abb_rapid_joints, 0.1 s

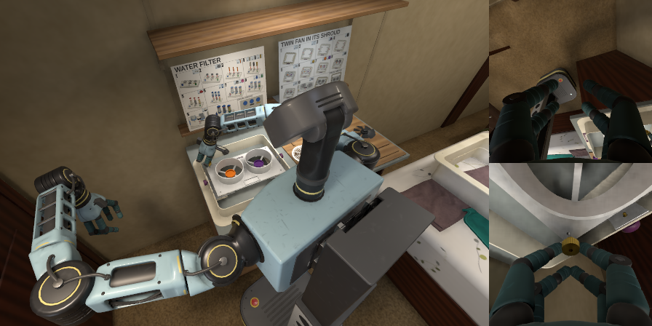R joints 93 8 -103 65 -89 61 111, 600 34 91, 27 21 -94, -60 80 1, 18, tips 18 -17 130, 19 17 131, -19 6 127, -19 -6 127. L joints 121 73 -118 83 -73 97 -21, 453 445 178, -9 -15 -98, 86 -50 0, 33, tips 18 25 131, 19 -25 131, -19 -25 131, -19 25 131. Torso joints 648. Base. Camera -133 283 828, 59 -37 -72, -58 -81 -6
T_ROB_R: MoveAbsJ [93.3,8.1,-102.6,65.0,-88.7,61.3,110.9], vmax, fine, tool0;
T_ROB_R: g_MoveTo 17.7;
T_ROB_R: Set_thumb [18.5,-16.5,130.5];
T_ROB_R: Set_index [18.6,17.4,131.1];
T_ROB_R: Set_middle [-18.6,6.3,127.2];
T_ROB_R: Set_ring [-18.6,-6.3,127.2];
T_ROB_L: MoveAbsJ [120.7,73.5,-117.6,83.4,-72.6,96.5,-21.3], vmax, fine, tool0;
T_ROB_L: g_MoveTo 33.0;
T_ROB_L: Set_thumb [18.5,24.7,131.2];
T_ROB_L: Set_index [18.6,-24.5,130.9];
T_ROB_L: Set_middle [-18.6,-24.8,131.0];
T_ROB_L: Set_ring [-18.6,24.9,131.1];
Set_torso [648.3];
Set_base [0.0,0.0,0.0];

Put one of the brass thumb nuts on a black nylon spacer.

T_ROB_R: MoveAbsJ [93.3,8.3,-102.6,65.0,-88.8,61.1,110.9], vmax, fine, tool0;
T_ROB_R: g_MoveTo 3.2;
T_ROB_R: Set_thumb [18.5,-7.1,127.4];
T_ROB_R: Set_index [18.6,0.4,124.8];
T_ROB_R: Set_middle [-18.6,1.6,124.8];
T_ROB_R: Set_ring [-18.6,-1.6,124.8];
T_ROB_L: MoveAbsJ [120.6,73.5,-117.6,83.3,-72.6,96.5,-21.3], vmax, fine, tool0;
T_ROB_L: g_MoveTo 32.6;
T_ROB_L: Set_index [18.6,-24.6,130.9];
T_ROB_L: Set_middle [-18.6,-24.9,131.0];
T_ROB_L: Set_ring [-18.6,24.9,131.0];
Set_base [0.0,-0.2,0.0];
